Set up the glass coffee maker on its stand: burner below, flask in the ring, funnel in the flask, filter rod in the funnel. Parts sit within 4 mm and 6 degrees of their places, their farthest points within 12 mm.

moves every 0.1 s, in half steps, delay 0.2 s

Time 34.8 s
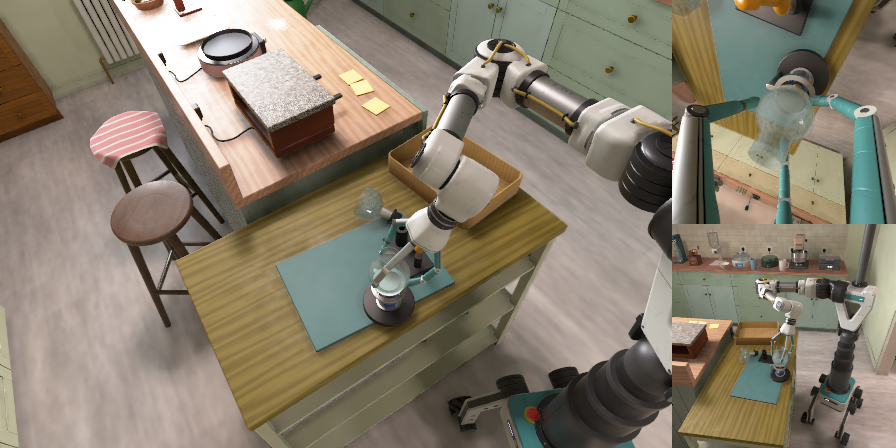C552 R508700372455589500521511403082t500454699i542525699m460524699e572636454

R503498499
hold
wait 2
R500506500498500499500
R499514502
R499516502497500501500
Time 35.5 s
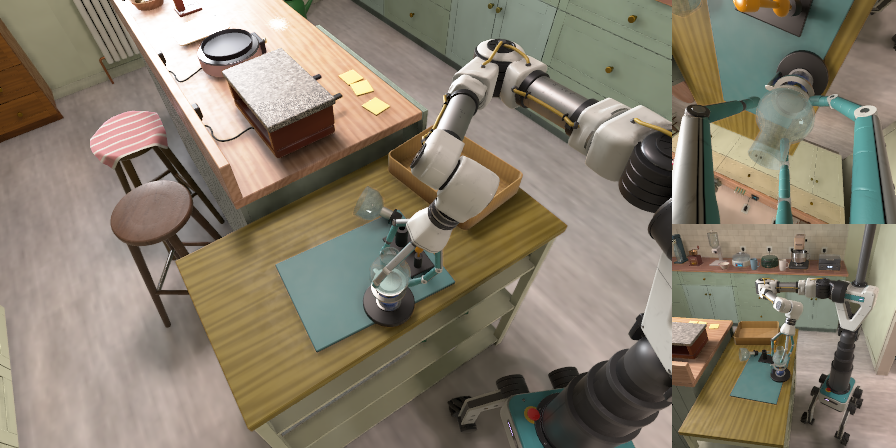C552 R508701372455590500521511403082t500454699i542525699m460524699e572636454

R502514501
R503508499
R503506499
R501506498t500514498i478489496m521489496
R501508498
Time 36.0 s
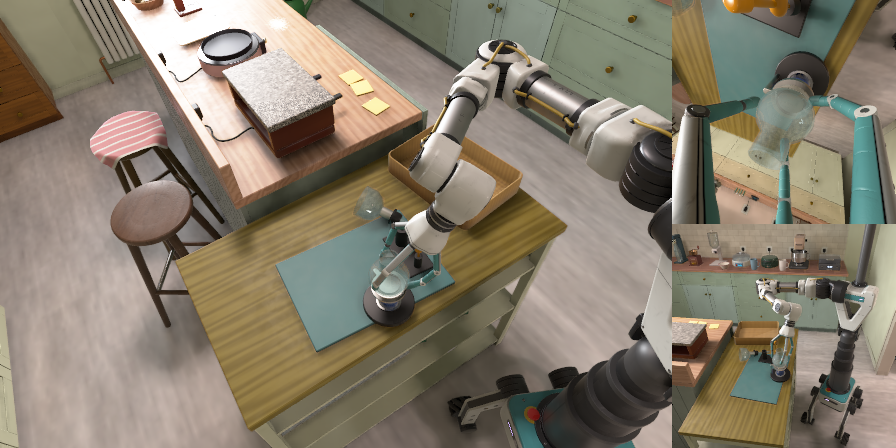C552 R507704372455589499521510403082t500454699i542525699m460524699e573637455

R502508497
R504508498
hold
hold
Ri479489497m520490497
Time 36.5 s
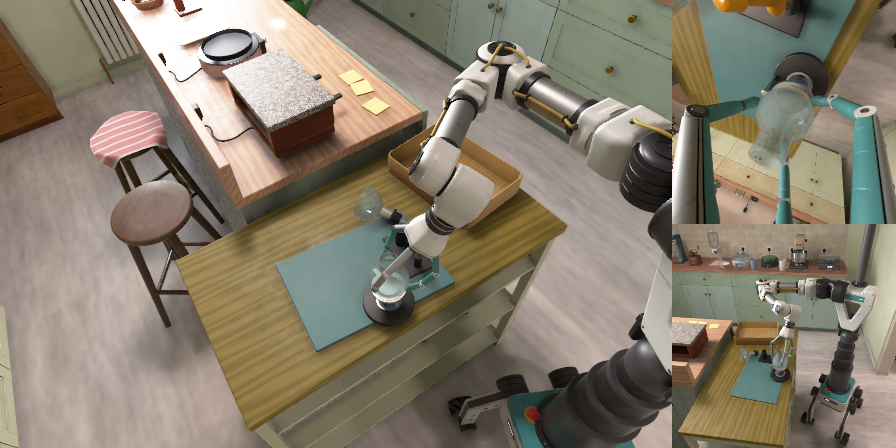C552 R507706372455589499521510403082t500454699i541525699m460524699e573637455

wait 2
Rt500507500i489494499m511495499
Rt500499500i500499500m501500500
R501498498i501500500m499500500
Rt500498500i501501500m499501500
Rt500498500i501501500m499501500
Rt500497500i502501500m498501500
Rt500494500i505502500m495503500
Rm495502500
Ri503501500
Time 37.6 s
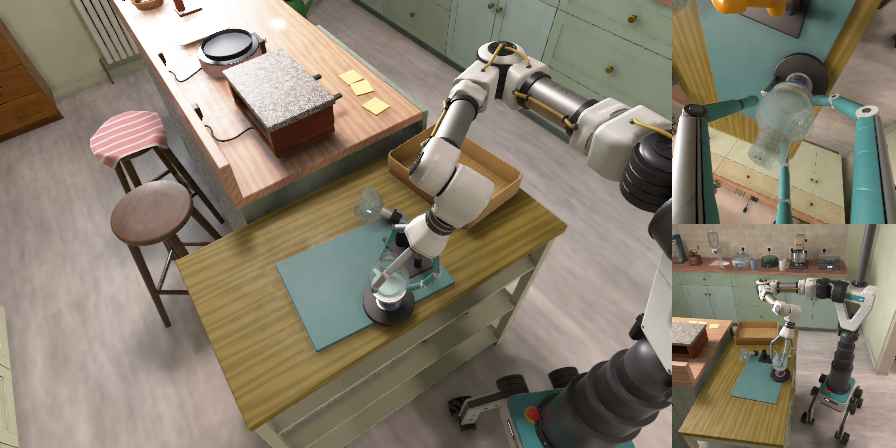C552 R507706373455589499521510403091t500449699i545527699m456527700e573637455

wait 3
Rt500497501i502501501m498501501
Rt500487502i511506502m489506502
Rt500475502i523513502m477513502
Rt500472501i528516500m472516500
Rt500474499i524514498m475514498
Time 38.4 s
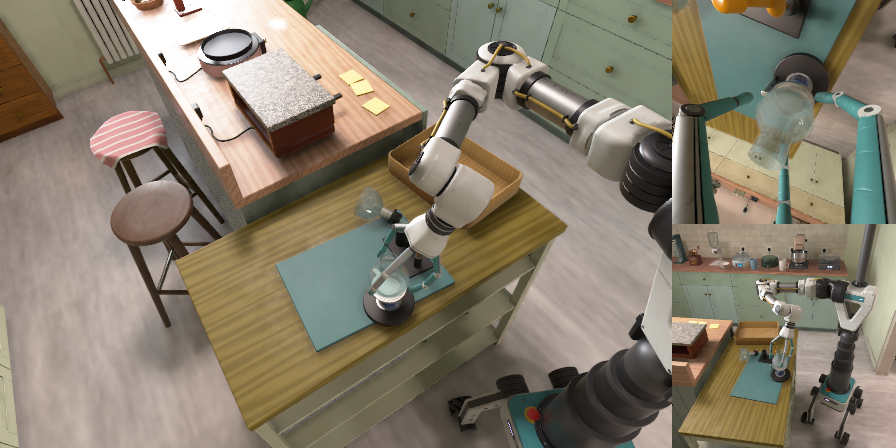C552 R507706372455589499521510403136t500426701i564538702m436537702e573637455

Rt500483498i514508498
hold
hold
hold
R502486497t500506500i495497500m505497500
R502470497t500511500i490494500m510494500
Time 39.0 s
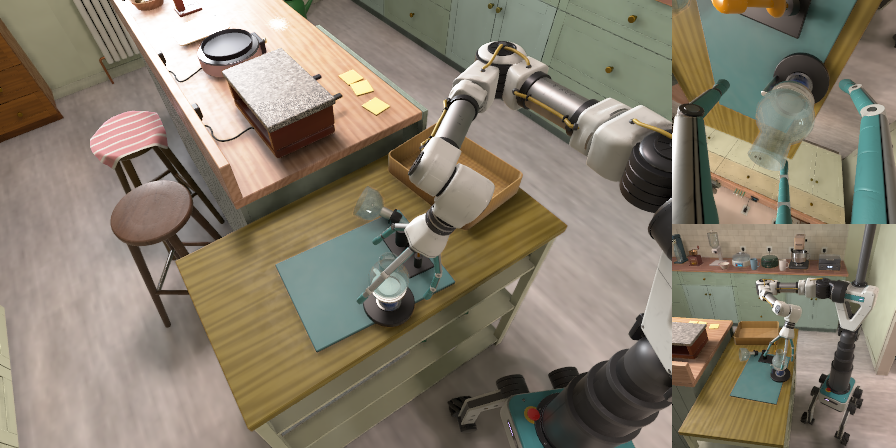C552 R507706372455589499521510403175t500404700i584549700m417548700e573637455

R502440497t500512500i491494500
R504414498t500511500i491495500m509495500
R504392498t500512500i491495500m509495500
R501382498501500498500t500511500i491495500m509495500
R500390500500502493500t500509500i491495500m509495500
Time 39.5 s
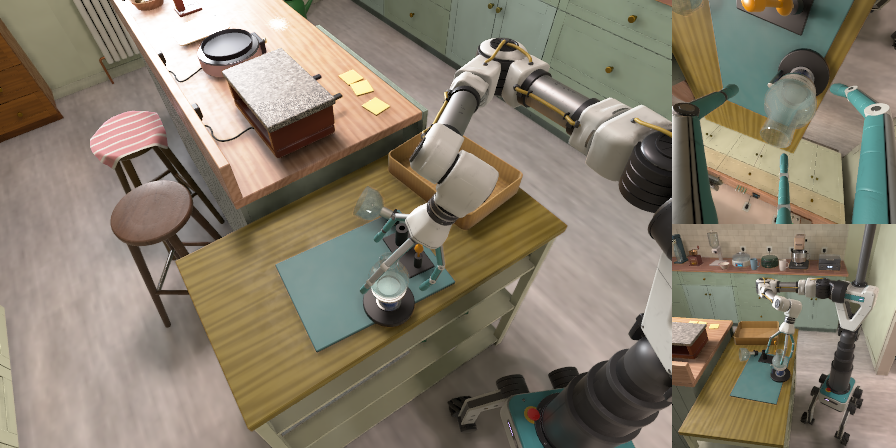C552 R507694372455589499521510403146t500422700i569540700m431540700e573634455

R496408507498504487500t500505500i491495500m509495500e493470496
R491436527494506478500t500504500i491495500m508495500
R485462554492508470500t500504500i497498500m503498500
R479494585491508467500t500504500i497498500m503498500
R472520608491508467500t500501500i499499500m501499500
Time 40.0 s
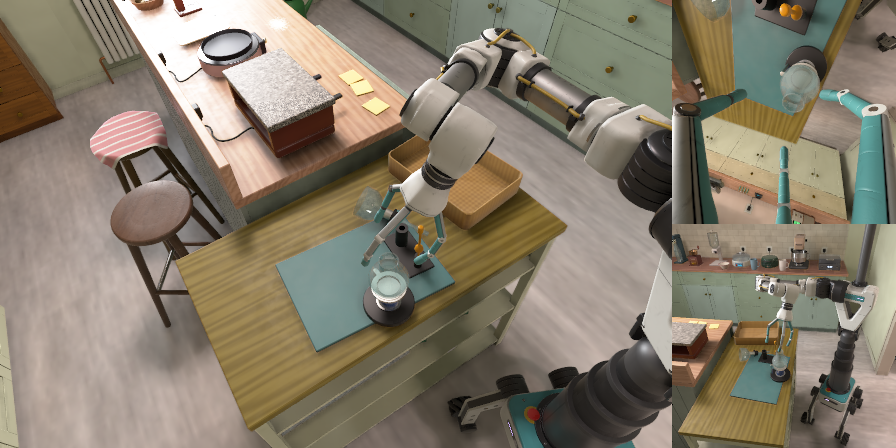C552 R506677376465594498519505402120t500432700i556533700m443533700e572629454

R470540619491508467500t500505500i492495500m508496500
R470550624491508467500t500502500i499500500m501500500
R470554624492508465500t500505500i495497500m505497500
R470556624492508465500t500499500i503502500m497502500
R470556624492510465500
